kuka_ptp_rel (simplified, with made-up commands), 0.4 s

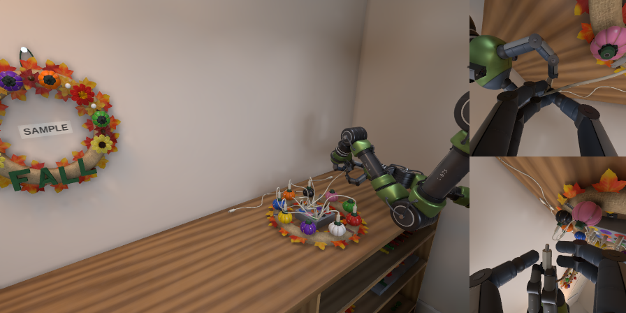R joints -30 -9 110 -84 -23 -49, 573 36 158, 75 59 -30, -64 52 -56, 23, tips 0 -21 129, 12 19 130, -12 19 130. L joints -10 14 119 -1 -99 -103, 566 46 190, 19 -66 -72, 61 65 -44, 0, tips 0 5 144, 12 -9 147, -12 1 144. Torso joints 612. Base. Camera -89 1071 630, 81 -50 -31, -53 -85 -3

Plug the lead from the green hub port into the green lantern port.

R: PTP_REL {A1 5.36, A2 -1.95, A3 3.08, A4 7.66, A5 1.57, A6 -8.18}
L: PTP_REL {A1 0.33, A2 0.38, A3 0.70, A4 -0.09, A5 -1.39, A6 -1.68}
L: SET_thumb({thumb_x 0.0, thumb_y -2.1, thumb_z -2.0})
L: SET_index({index_x 0.0, index_y 1.0, index_z -0.5})
L: SET_middle({middle_x 0.0, middle_y 1.0, middle_z -0.5})
